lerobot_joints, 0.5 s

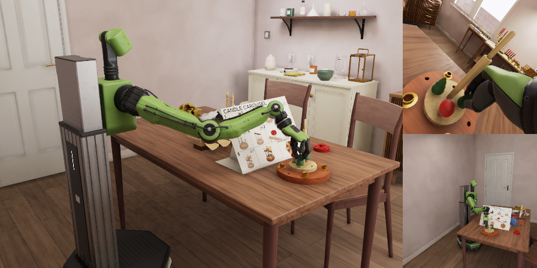R joints 51 48 53 -82 44, 539 -679 94, 2 -8 -100, 22 -97 8, 9, tips 15 33 124, 23 56 125, 6 58 125, -10 43 56. Torso joints 525. Base. Camera -721 -1614 672, 59 75 -30, 78 -62 -2
{"j1.pos": 51.5, "j2.pos": 47.9, "j3.pos": 52.7, "j4.pos": -82.4, "j5.pos": 44.3, "grip.pos": 10, "thumb_x.pos": 14.6, "thumb_y.pos": 32.9, "thumb_z.pos": 124.4, "index_x.pos": 23.0, "index_y.pos": 56.2, "index_z.pos": 125.4, "middle_x.pos": 5.7, "middle_y.pos": 58.4, "middle_z.pos": 125.1, "ring_x.pos": -9.8, "ring_y.pos": 42.9, "ring_z.pos": 55.7, "t1.pos": 524.9, "forward.pos": 0.0, "left.pos": 0.0, "turn_left.pos": 0.0}

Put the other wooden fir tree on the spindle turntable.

{"j1.pos": 51.4, "j2.pos": 47.9, "j3.pos": 52.7, "j4.pos": -82.4, "j5.pos": 44.4, "grip.pos": 20, "thumb_x.pos": 14.5, "thumb_y.pos": 28.3, "thumb_z.pos": 124.3, "index_x.pos": 23.3, "index_y.pos": 61.8, "index_z.pos": 125.4, "middle_x.pos": 5.7, "middle_y.pos": 63.9, "middle_z.pos": 125.1, "ring_x.pos": -9.8, "ring_y.pos": 42.5, "ring_z.pos": 56.0, "t1.pos": 524.8, "forward.pos": 0.0, "left.pos": 0.0, "turn_left.pos": 0.0}
